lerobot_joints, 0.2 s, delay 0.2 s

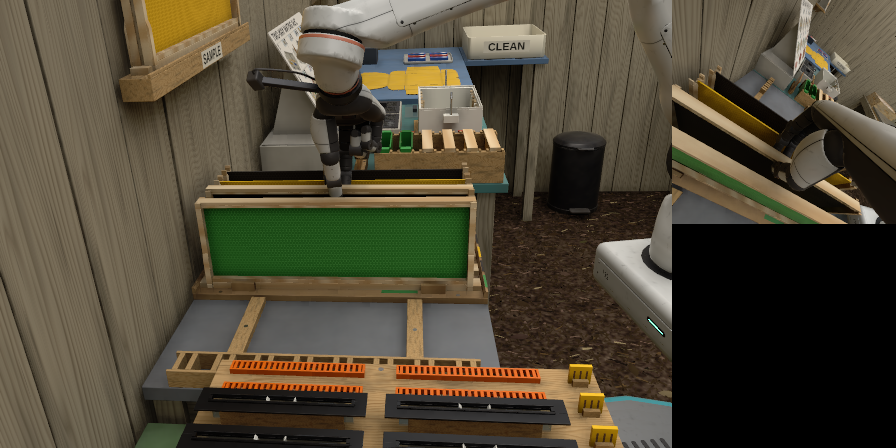R joints -2 25 82 -67 101 80, 645 -117 162, 1 0 -100, -20 -98 0, 13, tips 21 45 176, 35 79 178, 9 79 178, -14 61 80, -31 59 72. Torso joints 402. Base. Camera 703 847 537, -5 -91 -42, -100 8 -5
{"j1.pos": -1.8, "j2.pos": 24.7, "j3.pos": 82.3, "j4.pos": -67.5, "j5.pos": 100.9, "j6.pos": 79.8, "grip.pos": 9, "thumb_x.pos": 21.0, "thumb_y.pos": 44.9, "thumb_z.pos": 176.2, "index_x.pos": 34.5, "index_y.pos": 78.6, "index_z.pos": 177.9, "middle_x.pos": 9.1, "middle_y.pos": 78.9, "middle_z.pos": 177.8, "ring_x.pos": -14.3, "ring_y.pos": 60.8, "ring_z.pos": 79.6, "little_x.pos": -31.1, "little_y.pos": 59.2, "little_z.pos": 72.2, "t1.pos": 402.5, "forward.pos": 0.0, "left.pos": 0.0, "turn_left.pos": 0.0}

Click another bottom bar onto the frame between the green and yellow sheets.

{"j1.pos": -1.8, "j2.pos": 25.1, "j3.pos": 82.9, "j4.pos": -67.1, "j5.pos": 99.8, "j6.pos": 80.8, "grip.pos": 0, "thumb_x.pos": 23.9, "thumb_y.pos": 81.6, "thumb_z.pos": 162.3, "index_x.pos": 30.3, "index_y.pos": 60.6, "index_z.pos": 170.9, "middle_x.pos": 7.7, "middle_y.pos": 60.9, "middle_z.pos": 168.7, "ring_x.pos": -14.8, "ring_y.pos": 60.7, "ring_z.pos": 79.0, "little_x.pos": -30.5, "little_y.pos": 59.1, "little_z.pos": 72.1, "t1.pos": 402.2, "forward.pos": 0.1, "left.pos": 0.1, "turn_left.pos": 0.0}
